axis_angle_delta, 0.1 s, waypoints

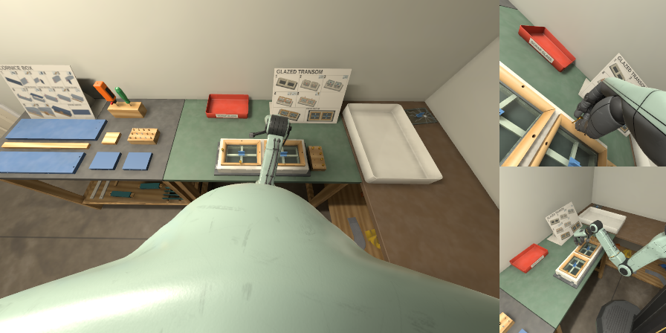R 629 -107 147, 6 -13 -99, 100 0 7, 1, tips 18 45 148, 31 65 150, 8 65 150, -13 50 69. Base. Head 0 62. Camera 95 0 814, 47 0 -88, 0 -100 0

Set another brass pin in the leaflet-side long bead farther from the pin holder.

position: 0.6 6.1 -0.1; rotation: -0.97 -0.15 0.20 2.9; gripper: 0.0; thumb: 0.2 0.7 -0.2; index: -0.1 -0.4 -0.1; middle: 0.0 -0.2 -0.1; ring: 0.0 0.0 0.1
base: 0.0 0.0 0.0
head: -0.4 0.0
